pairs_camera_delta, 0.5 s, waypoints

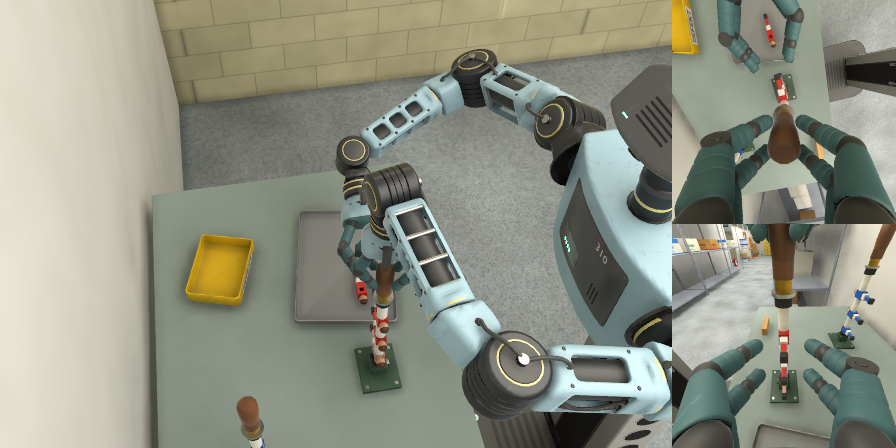R 67 77 1396, 16 94 -29, -99 14 -9, 42, tips 19 -29 131, 19 29 131, -19 29 131, -19 -29 131. L 82 84 1249, 1 60 80, 100 7 -6, 22, tips 19 19 131, 19 -19 131, -19 -19 131, -19 20 131. Base. Camera 1403, -1 -60 -80

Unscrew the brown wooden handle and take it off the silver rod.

R: position x=+0 y=-1 z=+0 rotation rx=+0.0 ry=+0.0 rz=+0.1 grip=+1 thumb thumb_x=+0 thumb_y=+1 thumb_z=+0 index index_x=+0 index_y=+0 index_z=+0 middle middle_x=+0 middle_y=+0 middle_z=+0 ring ring_x=+0 ring_y=+0 ring_z=+0 | L: position x=+0 y=+0 z=+0 rotation rx=+0.4 ry=+28.7 rz=+37.8 grip=+1 thumb thumb_x=+0 thumb_y=+0 thumb_z=+0 index index_x=+0 index_y=+0 index_z=+0 middle middle_x=+0 middle_y=+0 middle_z=+0 ring ring_x=+0 ring_y=+0 ring_z=+0 | base forward=+0 left=+0 turn_left=+0.0
